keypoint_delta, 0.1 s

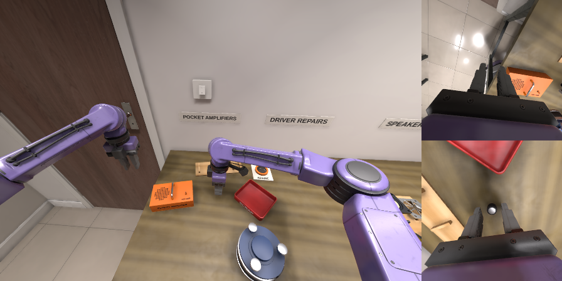R 34 517 354, 0 100 0, -12 0 -99, 40. L -309 415 383, 0 100 0, 99 0 14, 26. Base. Camera 1345, 0 61 79, 100 0 0

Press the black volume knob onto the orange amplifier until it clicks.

R500512500 L500500500 B500500500
